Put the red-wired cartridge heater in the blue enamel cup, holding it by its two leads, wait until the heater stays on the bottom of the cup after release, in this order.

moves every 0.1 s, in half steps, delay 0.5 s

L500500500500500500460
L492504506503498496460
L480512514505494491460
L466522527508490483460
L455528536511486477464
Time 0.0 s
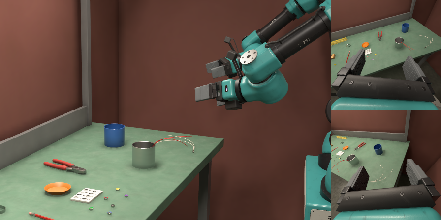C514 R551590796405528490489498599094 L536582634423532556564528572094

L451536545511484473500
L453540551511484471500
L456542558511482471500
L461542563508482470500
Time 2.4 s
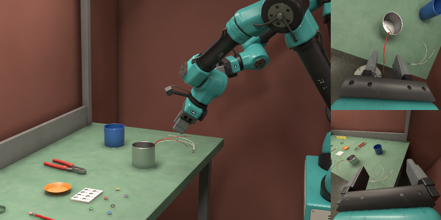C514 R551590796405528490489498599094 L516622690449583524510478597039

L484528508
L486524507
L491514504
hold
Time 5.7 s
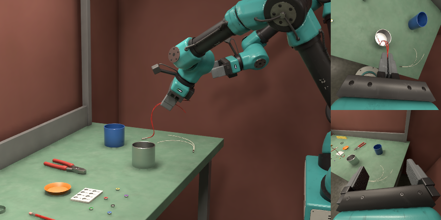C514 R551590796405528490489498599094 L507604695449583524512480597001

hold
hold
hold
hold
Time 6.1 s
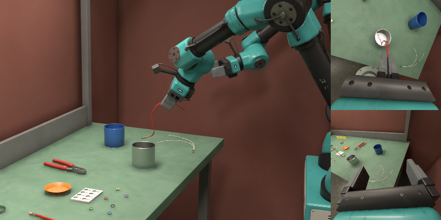C514 R551590796405528490489498599094 L507604694449583524512480597001

hold
L492500517
L483500534
L475502549
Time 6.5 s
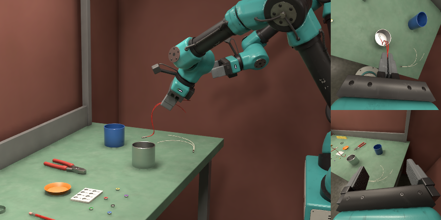C514 R551590796405528490489498599094 L507604694449583524512480597001

L470500558
L463500572
L459500579
L458502584
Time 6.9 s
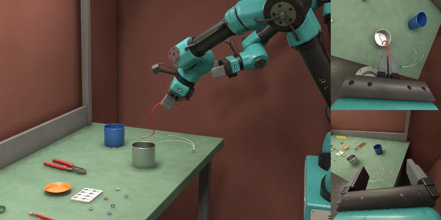C514 R551590796405528490489498599094 L506604696449583524512480597001

L458502584
L458500584
L457500582
L459500583
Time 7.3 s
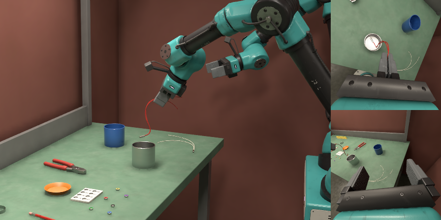C514 R551590796405528490489498599094 L499604708450583524512480597001

L459502583
L460500580
L460500576
L465500567
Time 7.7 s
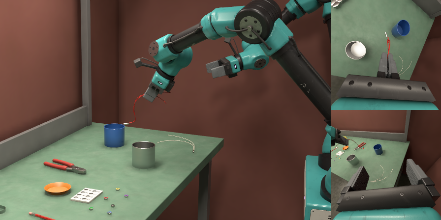C514 R551590796405528490489498599094 L488605729450583523512480597001

L472502557
L477500541
L484500527
L493500514
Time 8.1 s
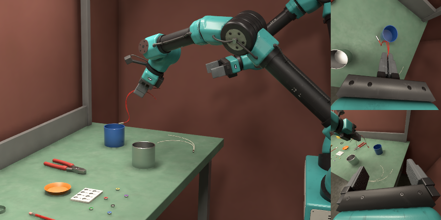C514 R551590796405528490489498599094 L479605746450583523512480597001

hold
hold
hold
hold
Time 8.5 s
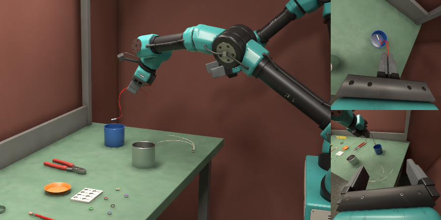C514 R551590796405528490489498599094 L473605757450583523512480597001

hold
hold
hold
hold
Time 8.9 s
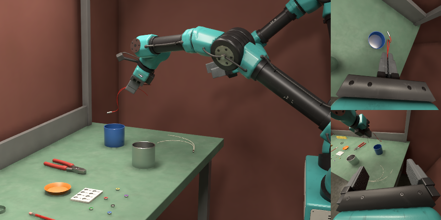C514 R551590796405528490489498599094 L472605759449583524512480597001

hold
hold
hold
hold
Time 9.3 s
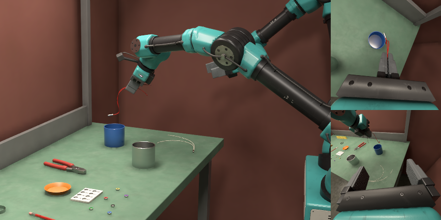C514 R551590796405528490489498599094 L472605759449583524512480597001

hold
hold
hold
hold
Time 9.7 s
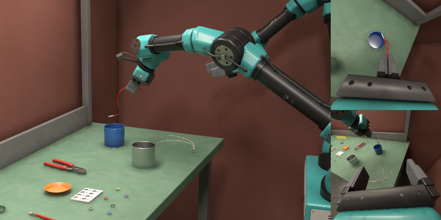C514 R551590796405528490489498599094 L472605759449583524512480597001

hold
hold
L499502498
L498516496
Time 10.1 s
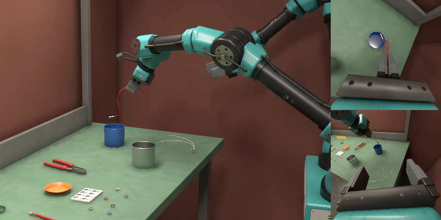C514 R551590796405528490489498599094 L472605759449583524512480597001

L499530494
L500542491
L502550490
L499554494
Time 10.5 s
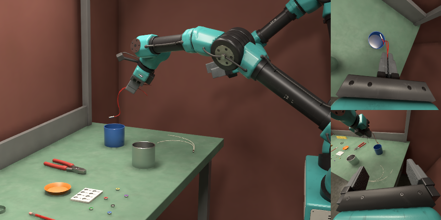C514 R551590796405528490489498599094 L472605759449583524512480597001

L499552498
L500554500
L501552502
L502546499
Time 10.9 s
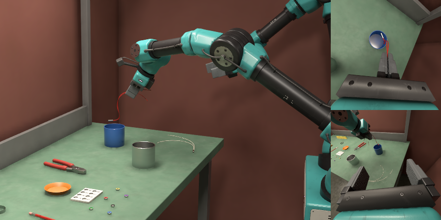C514 R551590796405528490489498599094 L472611757449583524512479597001

L504538494
L507528488
L512520483
L514516482
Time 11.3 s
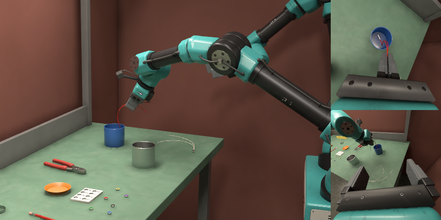C514 R551590796405528490489498599094 L472623757449583524512480597001

L516516482
L514512482
L513510485
L507508492
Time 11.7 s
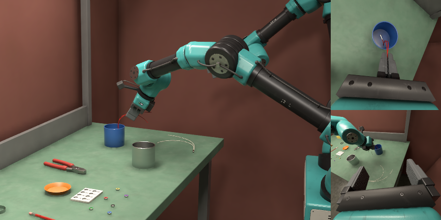C514 R551590796405528490489498599094 L473632755449583524512480597001

hold
hold
hold
hold
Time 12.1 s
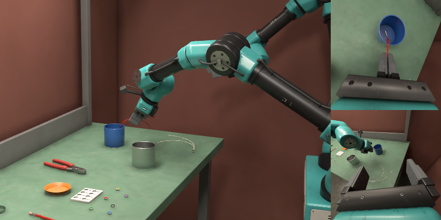C514 R551590796405528490489498599094 L476634752449583524512479597001

L500500500500500500540
L500500500500500500540
L500500500500500500540
L500500500500500500540
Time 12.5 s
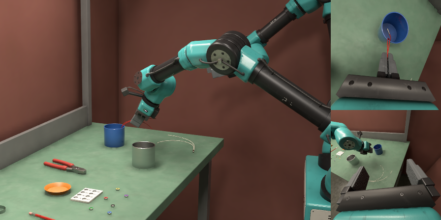C514 R551590796405528490489498599094 L477635751449583524512479597001

L500500500500500500534
hold
hold
hold
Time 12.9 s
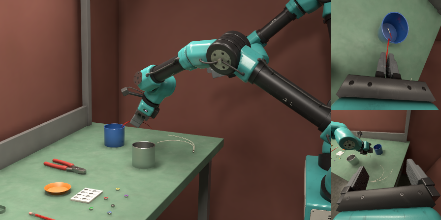C514 R551590796405528490489498599094 L477635751449583524512480597010

hold
hold
L506482495
L514464491
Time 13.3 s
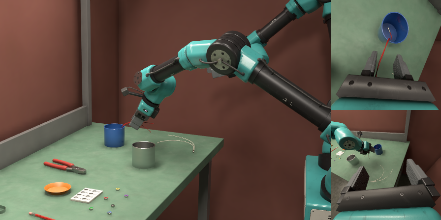C514 R551590796405528490489498599094 L477635751449583524512479597051

L516450492
L519446493
L518436496
L517430499
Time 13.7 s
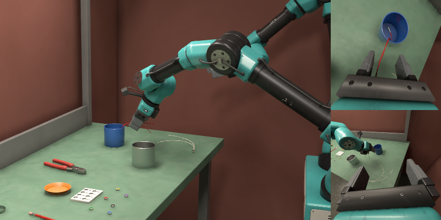C514 R551590796405528490489498599094 L477635750449583524512480597053

L514430502
L512432503
L510448502
L504462500
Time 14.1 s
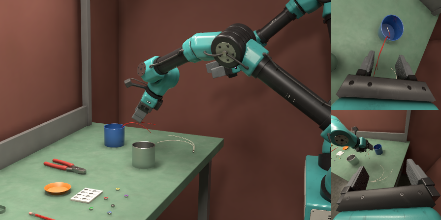C514 R551590796405528490489498599094 L481624749449583524512479597053

L503484501
L501494502
hold
L500500500
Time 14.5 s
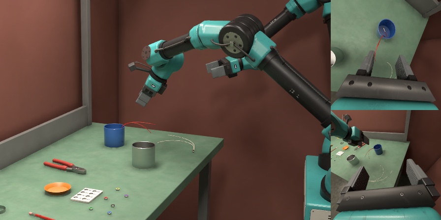C514 R551590796405528490489498599094 L484609749449583524512479597053

hold
hold
hold
hold
